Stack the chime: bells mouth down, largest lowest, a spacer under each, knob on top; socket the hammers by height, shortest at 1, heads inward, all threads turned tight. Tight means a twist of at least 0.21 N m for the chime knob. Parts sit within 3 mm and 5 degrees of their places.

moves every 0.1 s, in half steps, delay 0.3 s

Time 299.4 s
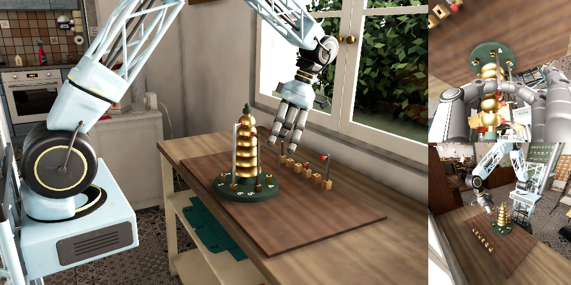C519 R545583493463593497489493401001t500486657i530598676m500510659r470598676e484464442

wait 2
R496500502
R490500507
R481502515
R474504519500500503500
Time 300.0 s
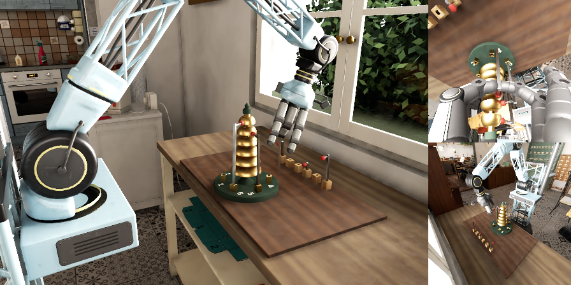C519 R545583493463593497490492401001t500486657i530598676m500510659r470598676e484464442

R472506518
R478510515
R485514511
R490516507
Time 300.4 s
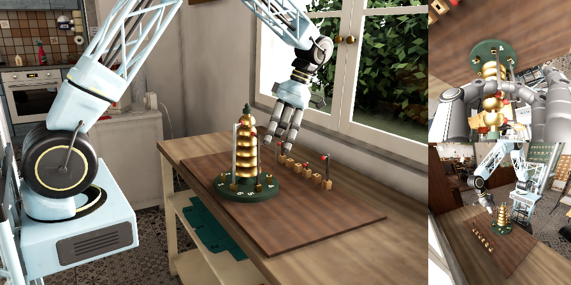C519 R541584496462592497490492401001t500486657i530598676m500510659r470598676e482464443

R494514503
R499510501
R500506500
hold
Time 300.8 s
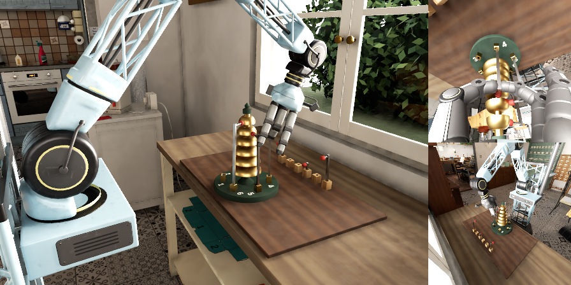C519 R538587498462592497490492401001t500486657i530598676m500510659r470598676e482464444

hold
hold
hold
R500504500
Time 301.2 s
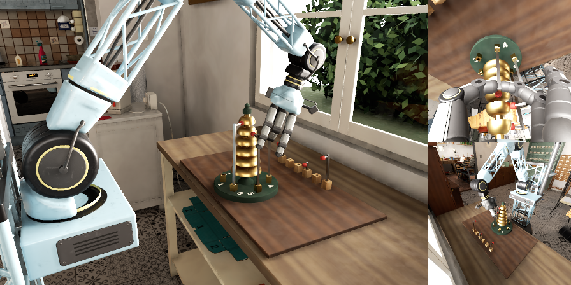C519 R538588498462592497490492401001t500486657i530598676m500510659r470598676e483465444

R500508500
R500514500
R499518499
R499516499
R500512500
R501508501
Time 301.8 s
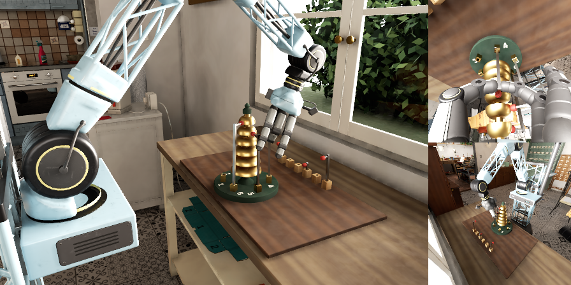C519 R538590498462592497490492401001t500486657i530598676m500510659r470598676e483465445

hold
R500502500
hold
hold
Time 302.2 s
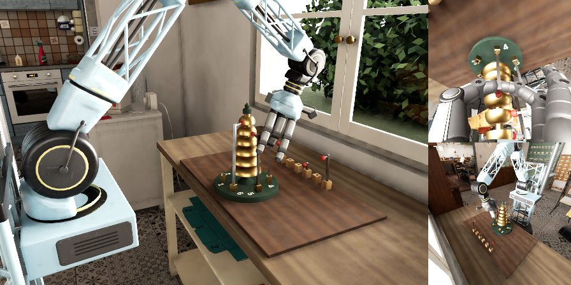C519 R538592498462592497490492401001t500486657i530598676m500510659r470598676e484466445

Rt500504498m500493496
R499500499t500500499m500499500
Rt500499500m500501500
Rt500499500
Rt500499500
Rt500499500m500501500
Rt500495500i500502499m500505500r500502499
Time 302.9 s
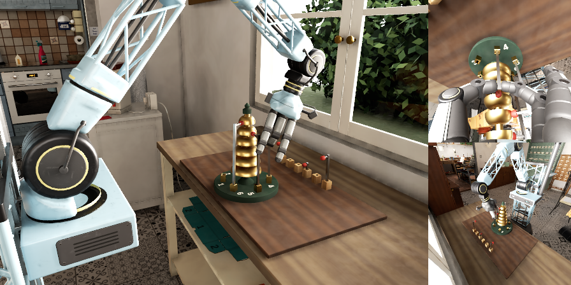C519 R538592498462592497490492401004t500484657i530598676m500512660r470598676e484466445

Rt500490500i500514492m500511500r500514492
Ri500520487m500510500r500519487
Rt500495500i500518488m500506500r500517488
Ri500511492r500513489
Rt500500501i500508493r500509493
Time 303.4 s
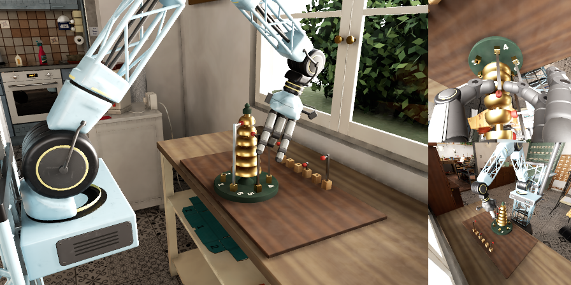C519 R538592498462592497490492401021t500476657i530610669m500521660r470609669e484466445

R501496499r500506495
R503492500i500505496
R506480500r500501499
R514468499500496500500
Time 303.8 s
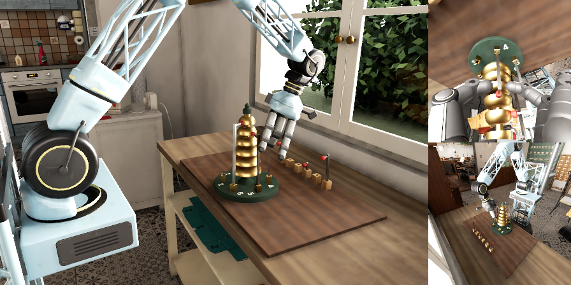C519 R538592498462592497490492401024t500475658i530620661m500523660r470623658e484466445

R532468497500488500500i500501499
R552476494499478499500
R572494487500470497500e543532504
R586508481500464497500
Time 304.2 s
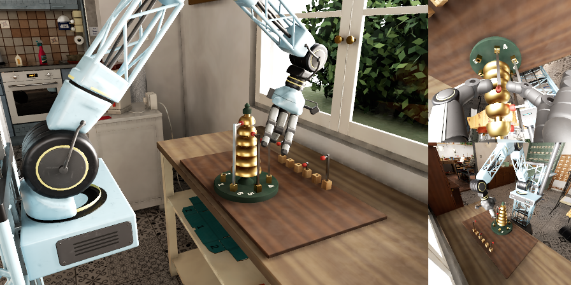C519 R541587498462592496493493401024t500475658i530625657m500523660r470624657e484466445

R597522475501462496500
R598530476501460496500
R591530478501464496500
R581528480501468496500
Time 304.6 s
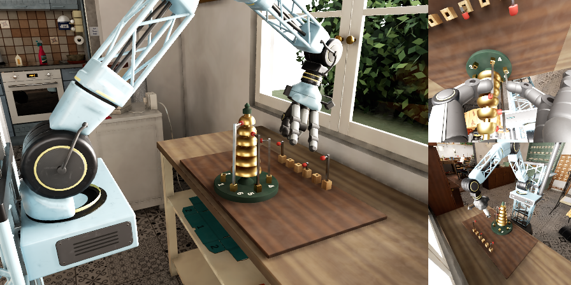C519 R558587494466593487516493402024t500475658i530625657m500523660r470624657e493474446

R559522486501478496500
R535514492501486496500
R515506495
R507502498500496497500
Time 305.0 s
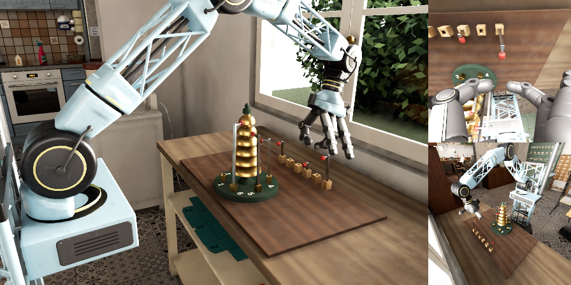C519 R574593490471594481537493407024t500475658i530625657m500523660r470624657e503483448

R503500500
hold
hold
R507506504
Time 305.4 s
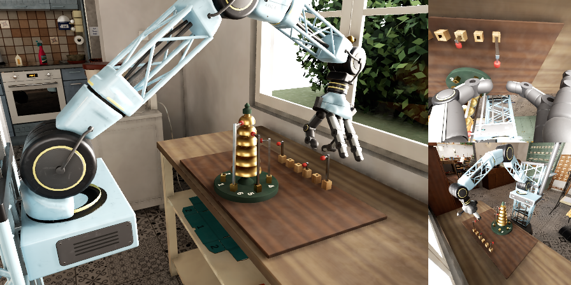C519 R576594490473594481541493409024t500475658i530625657m500523660r470624657e503484448

R519512509
R532524516
R536532517
R532538516
R525538512
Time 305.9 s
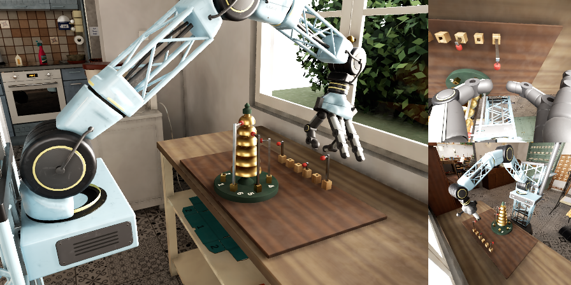C519 R579595491473594481540493409024t500475658i530625657m500523660r470624657e506488450

R514532508
R509522505
R504512501
hold
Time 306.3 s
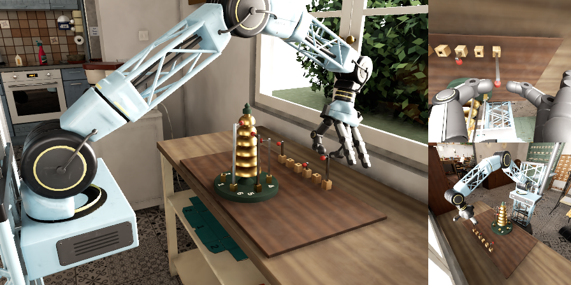C519 R585603494473594480540493409024t500475658i530625657m500523660r470624657e511496453

hold
R500500500
hold
hold
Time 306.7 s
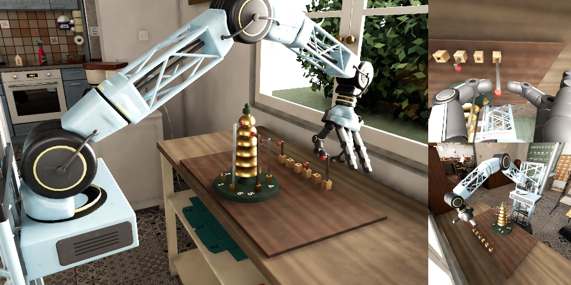C519 R586605494473594481540493409024t500475658i530625657m500523660r470624657e512497453

hold
R499502499t500502500m500499501
R497502500t500505500m500496501
Rt500505500m500495500
Rt500504500m500495500
Rt500503500m500495500
Rt500503500m500495500
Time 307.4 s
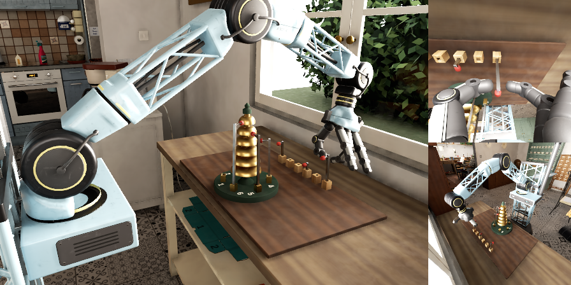C519 R585605494473594481540493409020t500478658i530625657m500521660r470624657e511497453

Rt500504500m500495500
Rt500504500m500495500
Rt500504500m500495500
Rt500505500m500495500
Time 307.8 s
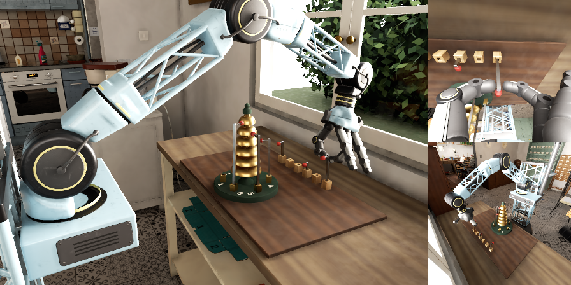C519 R585605494473594481540493409010t500481658i530625657m500514660r470624657e511497453

Rt500501498m500497498r500499500
Rt500504496i500495504m500492494r500494505
R500496500t500507494i500493506m500487491r500493506
R499484499i500493506m500487492r500492506
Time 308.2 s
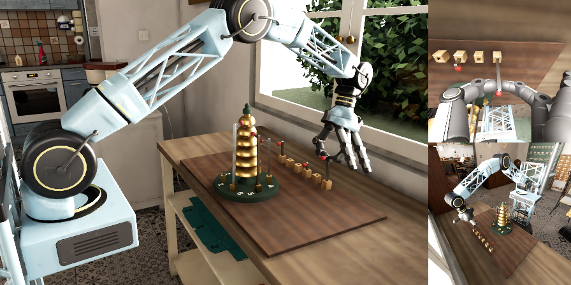C519 R585605494473594481540493409003t500485659i530625657m500511661r470624658e511497453

R499466499t500508496i500492506m500487493r500492506
R496452499i500492506r500492506
R490442502500498500500i500492506r500492505e487474488
R474444511499494501500i500492505r500492505
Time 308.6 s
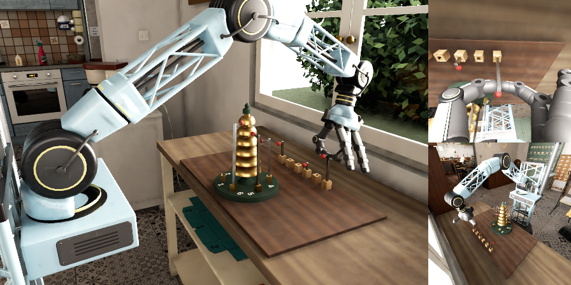C519 R585602494473594481540493409001t500485657i530616664m500510659r470615665e511496453

R453452525500488503500i500492505r500492505
R431466540499482504500r500492505
R416480547497476503500i500494503r500492504
R406492549497470503500
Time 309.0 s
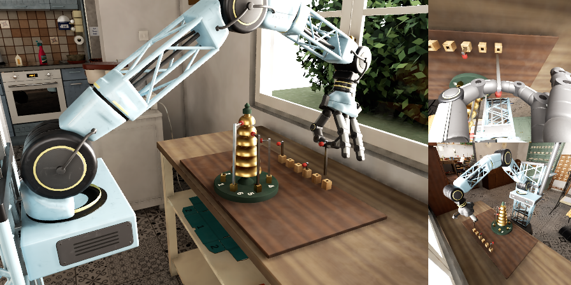C519 R580592496473594480544493411001t500485657i530606671m500510659r470605671e506489452

R400500552497466503500i500496502r500495502
R400504552497466503500i500495502
R399506554497466503500
R409506549497468503500e462478517
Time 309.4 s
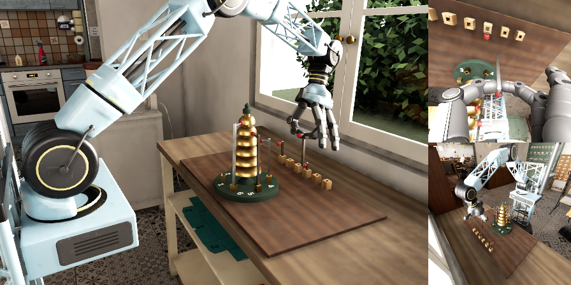C519 R562589506476593473561493421001t500485657i530600674m500510659r470597675e496481456

R425506540499472501500i500498501r500499501
R450506528500480503500
R469504515500490503500
R485502508499496501500
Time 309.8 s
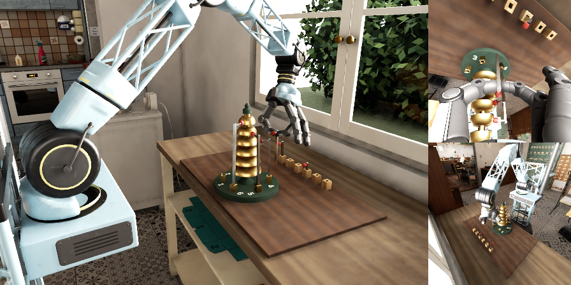C519 R544591515482593467577492437001t500485657i530596676m500510659r470595676e488476460

R494500503500498500500
R496498502
hold
R500500500
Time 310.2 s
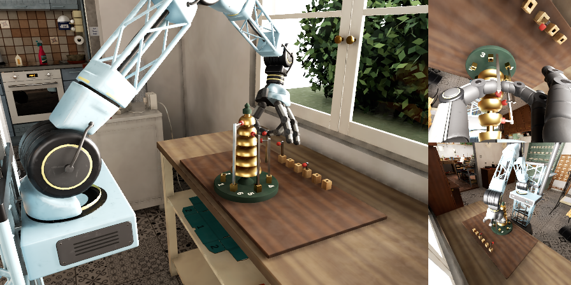C519 R540592517483592466580493441001t500485657i530595676m500510659r470595677e486475461

hold
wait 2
R494500497
R488500495
R478500491
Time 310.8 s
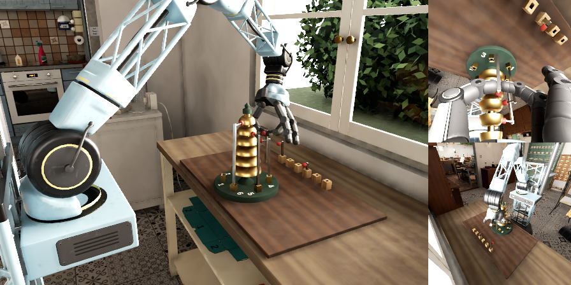C519 R539592518483593466580493441001t500485657i530595676m500510659r470595677e486475461

R470502488
R468506487
R474510490
R484514494
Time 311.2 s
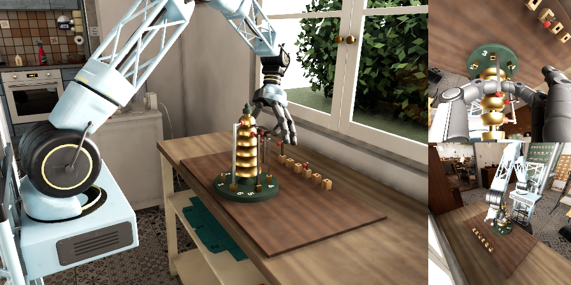C519 R536592516483593466580493441001t500485657i530595676m500510659r470595677e484473460

R490516496
R496514499
R499510499
R500506500
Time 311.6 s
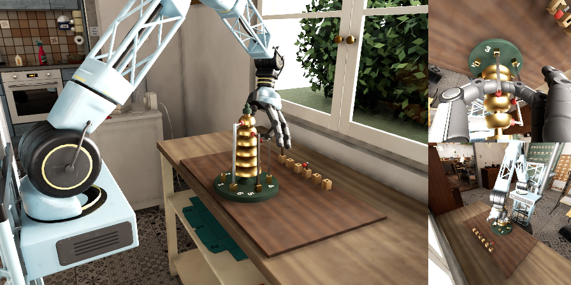C519 R532595514483593466580493441001t500485657i530595676m500510659r470595677e482472460

hold
hold
hold
hold
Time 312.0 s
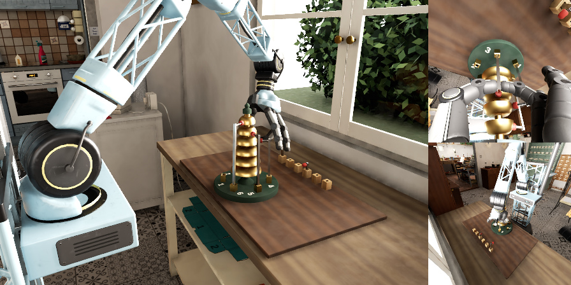C519 R532596514483592466580493441001t500485657i530595676m500510659r470595677e483472460

R500504500
R500508500
R499514499
R499518499
R500516500
R500512500
